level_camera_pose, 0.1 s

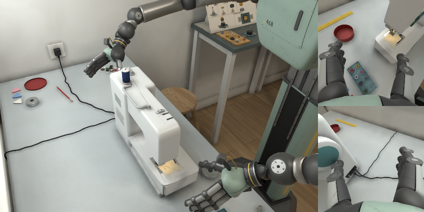R -226 594 928, -36 52 -77, -91 -1 42, 126, tips 0 -79 143, 23 74 147, 0 74 147, -23 73 146. L 121 644 439, -76 61 22, 28 0 96, 126, tips 0 75 145, 23 -74 147, 0 -74 147, -23 -74 147. Base. Camera 1553, 1 63 78, 100 -1 0
R444648482464552423409499542126t500500500i500500500m500500500r500500500 L530661360424561522528500596126t500500500i500500500m500500500r500500500 B500500500

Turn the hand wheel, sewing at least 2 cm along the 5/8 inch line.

R443637478462550422410500544126t500490494 L531661359424561523528500596126
